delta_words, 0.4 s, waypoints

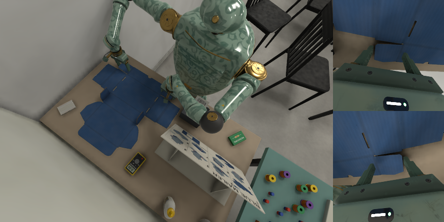R -236 869 645, 13 99 -8, -83 15 54, 80. L 67 866 443, -7 98 18, -82 -16 55, 80. Base. Camera 897, 6 93 35, 100 -7 0

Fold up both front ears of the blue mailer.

R right 15 up 15 near 10 tipnear 4 tipright 6 close 14 L left 15 up 15 away 10 tipaway 6 cw 1 tipleft 4 close 14 B500500500
